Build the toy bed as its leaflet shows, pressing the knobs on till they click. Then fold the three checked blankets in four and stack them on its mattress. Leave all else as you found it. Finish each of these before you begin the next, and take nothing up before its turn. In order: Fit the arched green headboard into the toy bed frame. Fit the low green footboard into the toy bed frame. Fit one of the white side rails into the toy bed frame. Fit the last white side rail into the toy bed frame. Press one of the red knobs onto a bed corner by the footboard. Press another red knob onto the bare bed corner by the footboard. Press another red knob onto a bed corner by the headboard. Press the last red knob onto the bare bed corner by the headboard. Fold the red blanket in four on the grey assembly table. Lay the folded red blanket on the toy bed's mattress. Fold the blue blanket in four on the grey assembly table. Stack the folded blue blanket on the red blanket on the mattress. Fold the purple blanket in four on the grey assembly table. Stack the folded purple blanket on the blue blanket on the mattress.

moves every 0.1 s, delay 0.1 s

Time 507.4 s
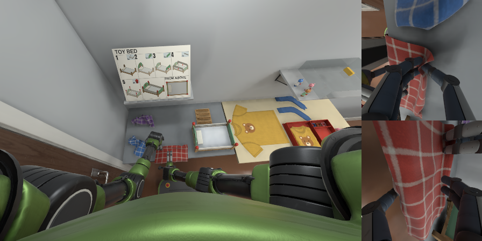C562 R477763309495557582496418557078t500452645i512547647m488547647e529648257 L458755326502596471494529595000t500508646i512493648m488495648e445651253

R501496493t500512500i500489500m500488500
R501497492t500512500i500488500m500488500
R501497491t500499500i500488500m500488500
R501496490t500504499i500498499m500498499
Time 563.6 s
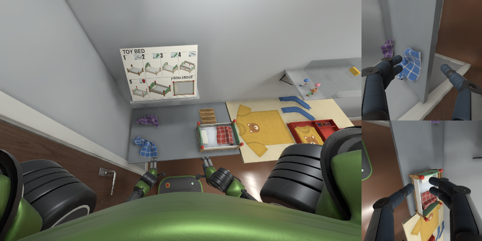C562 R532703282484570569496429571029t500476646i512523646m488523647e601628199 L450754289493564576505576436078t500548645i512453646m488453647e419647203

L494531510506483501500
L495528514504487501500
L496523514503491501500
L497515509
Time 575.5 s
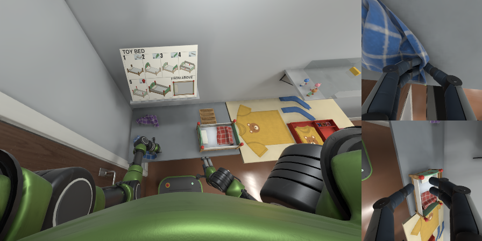C563 R532703282484570569496429571029t500476646i512523646m488523647e601628199 L447763313492600499600508504002t500511646i512491647m488493647e441657242

L511486495t500494500i500506500m500506500
L517484493500500499500t500493499i500506499
L524487489t500496499i500502499m500503499
L530492485500500498500t500490496i500507497m500508496
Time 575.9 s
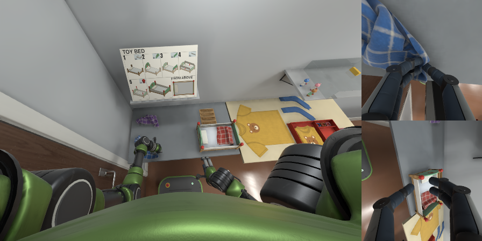C563 R532703282484570569496429571029t500476646i512523646m488523647e601628199 L450759312493600499600507504000t500508647i512494648m488494648e442657239

L535495484t500486493i500511495m500512494
L537497483500500498500t500483491i500513494m500515493
L538498486
L539500488
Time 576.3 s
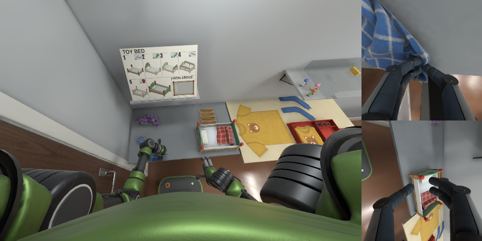C563 R532703282484570569496429571029t500476646i512523646m488523647e601628199 L461757307494600499600506504000t500507647i512495647m488495648e441657233

L540501492
L541501493
L541501494
L541502494
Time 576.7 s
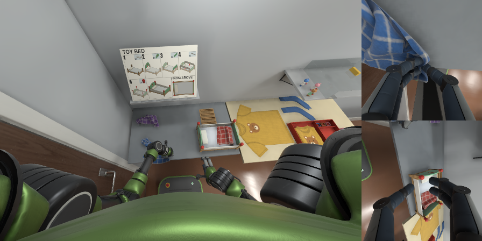C563 R532703282484570569496429571029t500476646i512523646m488523647e601628199 L473757305494600499600506504000t500506647i512495647m488495648e440657232

L541504496
L540506497
L536507499
L531507500
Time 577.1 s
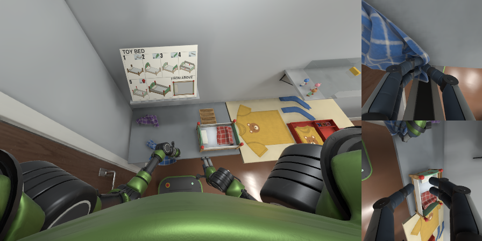C563 R532703282484570569496429571029t500476646i512523646m488523647e601628199 L486759303494600499600506503000t500506647i512495647m488495648e440657236

L525506501
L519504501
L512502500
hold
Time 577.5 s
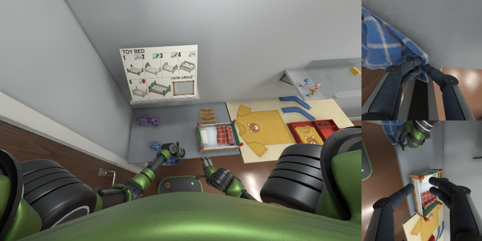C563 R532703282484570569496429571029t500476646i512523646m488523647e601628199 L493761304494600499600506503000t500506647i512495647m488495648e442657240

hold
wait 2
Rt500496500i500504500m500504500 Lt500485492m500513494
Rt500487500i500513500m500513500 Lt500497497i500500498m500501498
Rt500480500i500521500m500521500 Lt500521500i500478501m500478500
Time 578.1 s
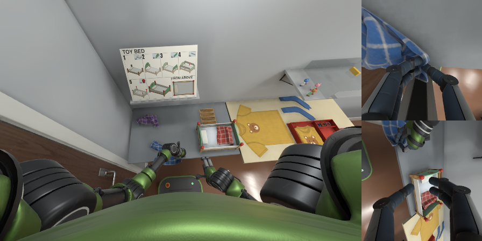C563 R532703282484570569496429571031t500475646i512523646m488523647e601628199 L494761304495600499600505504000t500507647i512495647m488495648e443657241

Rt500482500 Lt500535500i500463500m500468500
Rt500489500 Lt500538500i500464500m500463500
Lt500524499m500475499
hold
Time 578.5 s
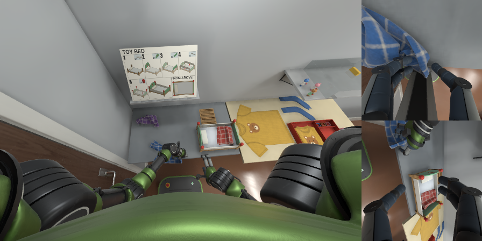C563 R532703282484570569496429571069t500456646i512542646m488542647e601628199 L494761304495600499600505504050t500535647i512466648m488469648e443657241

Lm500495499
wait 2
L499499500
hold
L499497500
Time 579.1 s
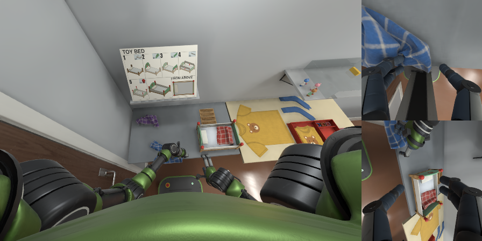C563 R532703282484570569496429571072t500455646i512544646m488544647e601628199 L494761304495600499600505504073t500546646i512456647m488456647e443657241

R498504500 L498491499500501501500
R497509500501500500500 L496483499500502502500
R495516501502501500500 L491473498500504505500
R493522501502501499500 L486467497501507507500
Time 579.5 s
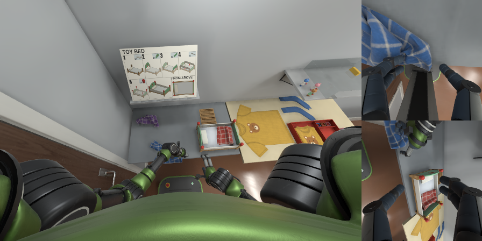C563 R532704282484570570496429570072t500455646i512544646m488544647e601629200 L494758304494600499600506502073t500546646i512456647m488456647e442657240

R491528502502501499500 L480470495501511510500
R491532503503502499500 L476478493501516511500
R490535503 L473487492501519512500
R490536503503502499500 L471492491501520513500
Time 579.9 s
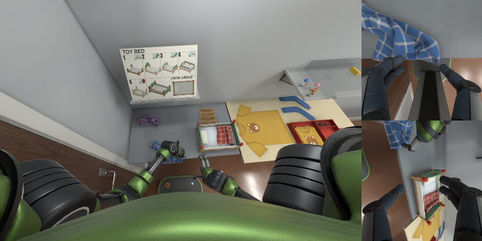C563 R530712283485568572496427568072t500455646i512544646m488544647e604632209 L488749302484599502598516491073t500546646i512456647m488456647e439657235

R489536502503501499500 L471494491502521513500
R490536502503501499500 L471494490503521513500
R489535502503501499500 L471494490504521512500
R488535502503502499500 L470494490505521512500
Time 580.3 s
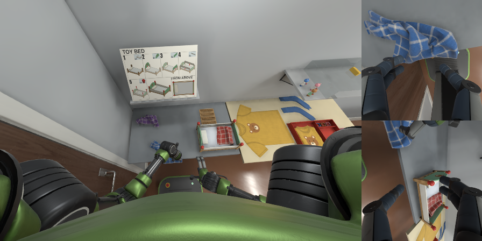C563 R527724284487566574497425566072t500455646i512544646m488544647e604637219 L479747300472596509591529470073t500546646i512456647m488456647e437657232

R487535502503502499500 L470494490505521512500
R486534503503502499500 L470495490506521512500
R485534503 L472498490507521511500
R484533503502501498500 L473502488507521511500
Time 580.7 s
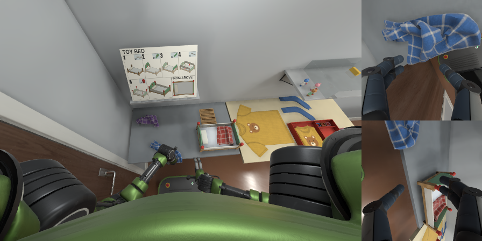C563 R523734285489563577497423563072t500455646i512544646m488544647e600642228 L470745297464591522578542453073t500546646i512456647m488456647e434656226

R483533502502501498500 L475506488508521510500
R483533502503501498500 L477509488509520510500
R482533503503502498500 L478511487509520510500
R482533503 L478512487510521509500
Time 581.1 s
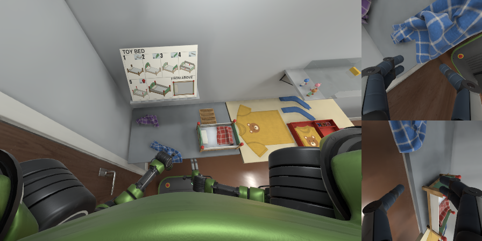C563 R518745286491561579496421561072t500455646i512544646m488544647e592647234 L462747294461584538561554442073t500546646i512456647m488456647e429654220

R481532504502501498500 L478512487510521508500
R480531504502501499500 L477513487511521508500
R477528504502501499500 L478512488511521507500
R475526505 L478513488511521507500
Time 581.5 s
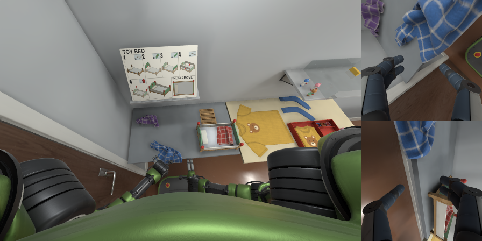C563 R513755288494559580496419559072t500455646i512544646m488544647e582652239 L456751291464576554542565437073t500546646i512456647m488456647e423652215

R473524506501500499500 L478516488512521506500
R472522506501500500500 L479519489512520505500
R474519506501500500500 L482526492512518504500
R476516505 L486531495510516503500
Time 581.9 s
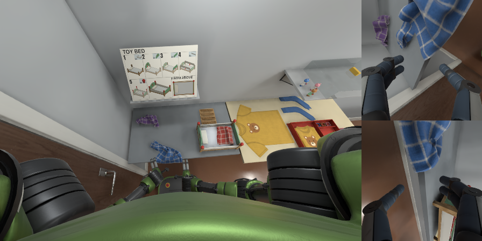C563 R505762289494558581496418558072t500455646i512544646m488544647e570655242 L449755288473566570524575439073t500546646i512456647m488456647e417649211

R481513504 L491530498508513502500
R486510503500500500500 L495526499506510502500
R492506502 L497517499
L499509499
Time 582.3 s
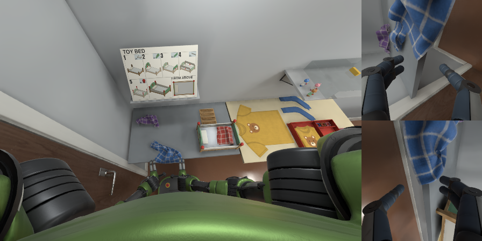C563 R499766291494557582496418557072t500455646i512544646m488544647e560657244 L447764287482559579513581443073t500546646i512456647m488456647e419650212

L500503499501501500500
hold
hold
hold
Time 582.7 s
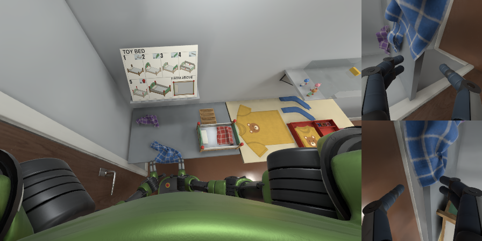C563 R498767291494557582496418557072t500455646i512544646m488544647e558657244 L446766287483558580512582444073t500546646i512456647m488456647e419651213

hold
hold
R501500500
R502500500
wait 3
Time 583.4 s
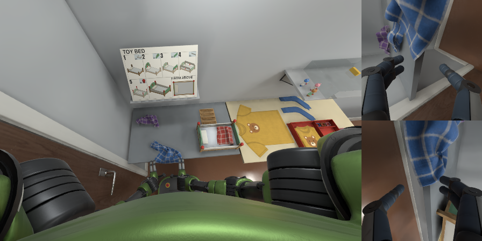C563 R499767291494558582496418557072t500455646i512544646m488544647e558657244 L446766287483558580512582444073t500546646i512456647m488456647e419651213

hold
R501502507
R501505514
R500506523
R499505527
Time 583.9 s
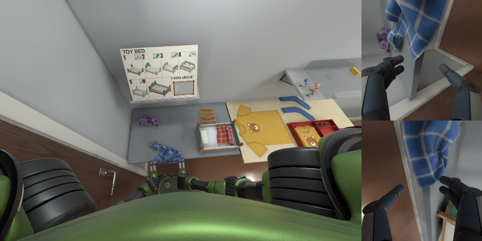C563 R499767293494558582496418557072t500455646i512544646m488544647e557657244 L446766287483558580512582444073t500546646i512456647m488456647e419651213

R498503529
R498500527
R499497520
R500495512
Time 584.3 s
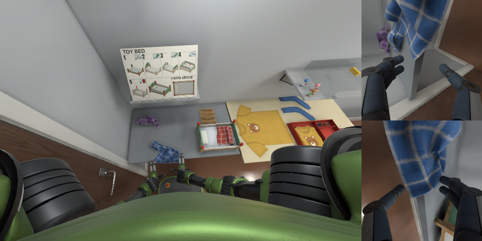C563 R498768302494558582496418557072t500455646i512544646m488544647e553657245 L446766287483558580512582444073t500546646i512456647m488456647e419651213

R500495506
hold
hold
hold
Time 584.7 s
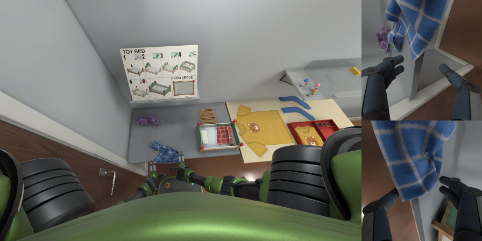C563 R498767304494558582496418557072t500455646i512544646m488544647e553657245 L446766287483558580512582444073t500546646i512456647m488456647e419651213

hold
R501499497t500504500i500495500m500495500
R501498494
R501497492t500504500i500495500m500495500
R501496492t500505500i500495500m500495500
R501496492t500505500i500495500m500495500
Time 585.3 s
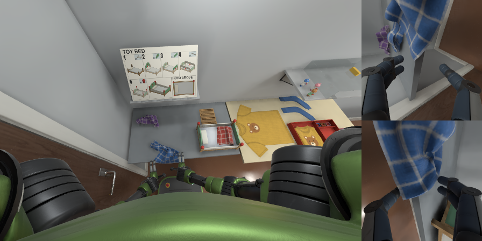C563 R498767303494558582496418557064t500458646i512540646m488540647e554657244 L446766287483558580512582444073t500546646i512456647m488456647e419651213

R501496493t500505500i500495500m500495500
R501495494t500505500i500495500m500495500
R500494495t500505500i500495500m500495500
R500494495t500505500i500495500m500495500
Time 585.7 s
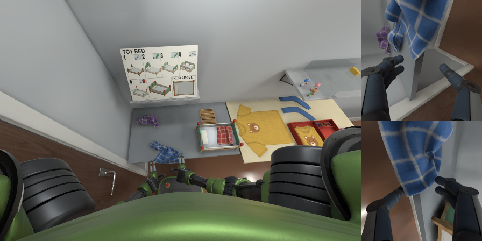C563 R498766301494558582496418557054t500464646i512534646m488535647e556657244 L446766287483558580512582444073t500546646i512456647m488456647e419651213

R501494496t500506500i500495500m500495500
R501495496t500506500i500495500m500495500
R501496496t500506500i500495500m500495500
R500498497t500506500i500495500m500495500
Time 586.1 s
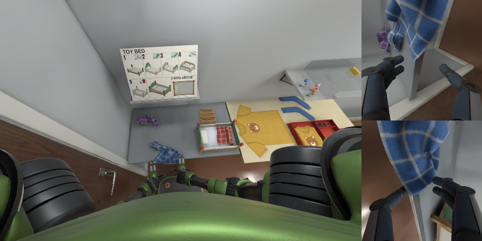C563 R498764300495558582496418557042t500470646i512529646m488529647e558657243 L446766287483558580512582444073t500546646i512456647m488456647e419651213

R500500497t500506500i500495500m500495500
R501502497t500506500i500495500m500495500
R501503497t500506500i500495500m500495500
R500504497t500506500i500495500m500495500
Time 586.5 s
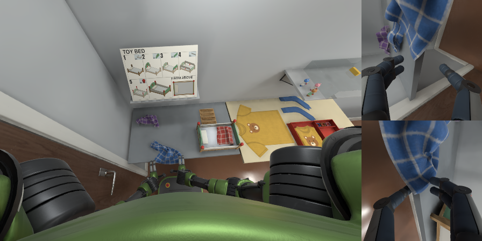C563 R498764299494558582496418557029t500477646i512523646m488523647e559657243 L446766287483558580512582444073t500546646i512456647m488456647e419651213

R500504497t500506500i500495500m500495500
Rt500506500i500495500m500495500
R501503497t500506500i500495500m500495500
R501503497t500506500i500495500m500495500
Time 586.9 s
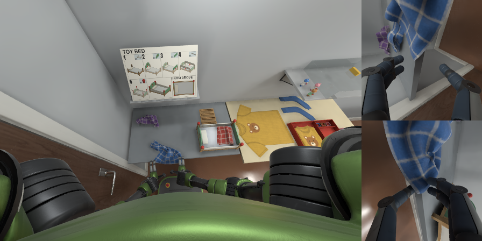C563 R498765298494557582496418557017t500484646i512518646m488518647e558657243 L446766287483558580512582444073t500546646i512456647m488456647e419651213

R501504497t500506500i500495500m500495500
R500504497t500506500i500495500m500494500
R500504497t500506500i500495500m500494500
Rt500506500i500495500m500494500
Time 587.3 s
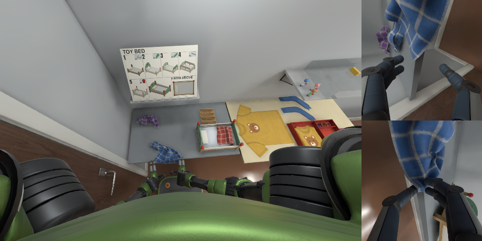C563 R498766297494557582496418557004t500491646i512512647m488513647e557657244 L446766287483558580512582444073t500546646i512456647m488456647e419651213

R501502498t500506499i500495500m500494499
Ri500495500m500494499
Ri500494500m500492499
Ri500493499m500497499
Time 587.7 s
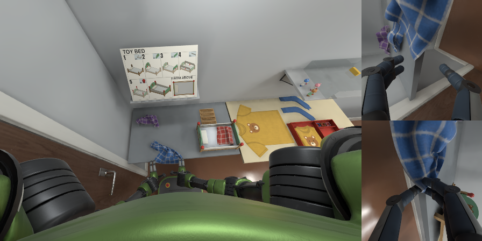C563 R498766297494557582496418557000t500496646i512509647m488510648e557657244 L446766287483558580512582444073t500546646i512456647m488456647e419651213

Rt500506497i500495497m500494497
R504500499t500513494i500490495m500489495
R507498499t500518491i500485493m500485493
R512496497500500501500t500518490i500484493m500484493
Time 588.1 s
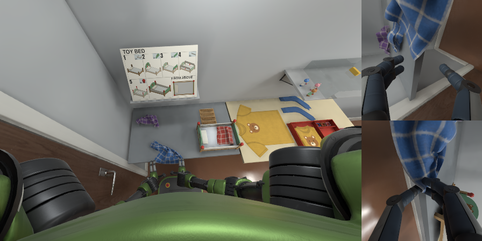C562 R499766296494557582496418557000t500497646i512509647m488509648e557657244 L446766287483558580512582444073t500546646i512456647m488456647e419651213

R516494496500500502500
R519493495500500504500
R520493495500500505500
R515495496t500517491
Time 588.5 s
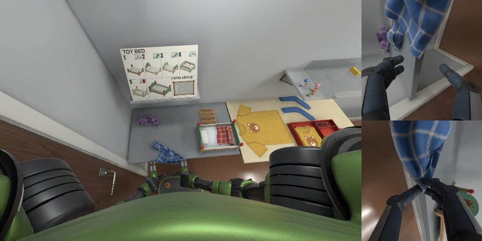C563 R503765295493557582498418557000t500497646i512508647m488509648e563656242 L446766287483558580512582444073t500546646i512456647m488456647e419651213

hold
hold
hold
hold
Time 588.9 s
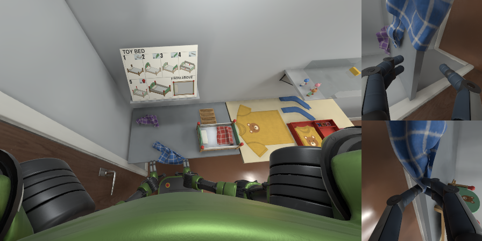C563 R506764295491557582500418557000t500497646i512508647m488509648e567656240 L446766287483558580512582444073t500546646i512456647m488456647e419651213

hold
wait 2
L503501503500502500500
L505502507500503500500
L509505511500505500500
